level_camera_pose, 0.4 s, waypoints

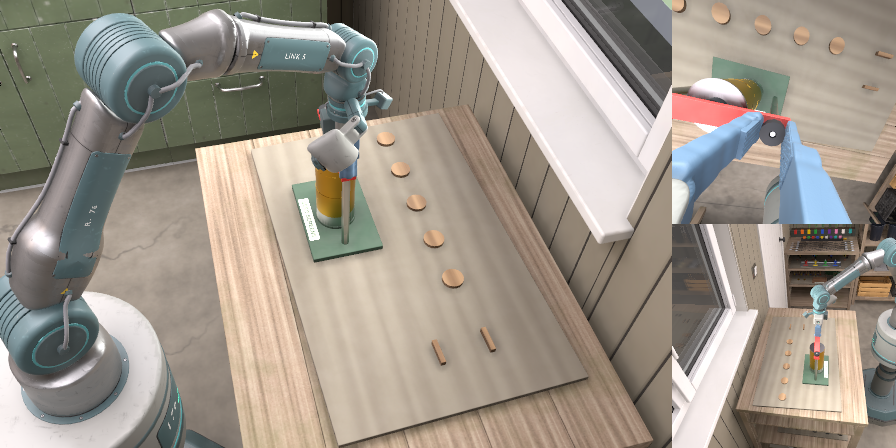R 22 928 910, 2 100 -6, 20 -7 -98, 27. Base. Camera 1182, 0 77 64, 100 0 0
R505732477502600494520493402027 B500500500

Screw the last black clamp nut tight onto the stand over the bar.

R503732478496600495441494419014
